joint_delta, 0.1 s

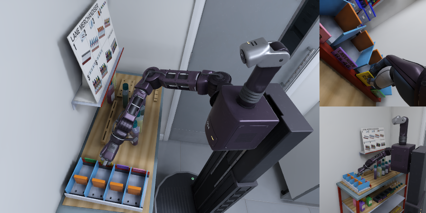R joints 72 33 -104 90 48 -21 7, 546 -16 75, 35 1 -94, 33 93 14, 0, tips 12 32 104, 20 43 105, 6 46 105, -8 36 47, -18 35 43. Torso joints 782. Base. Camera 448 432 954, -15 -66 -73, -99 10 12

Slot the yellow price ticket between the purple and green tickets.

R493500507500490495506500t503510497i498494498m499495498r500500500l500500500 B500500500
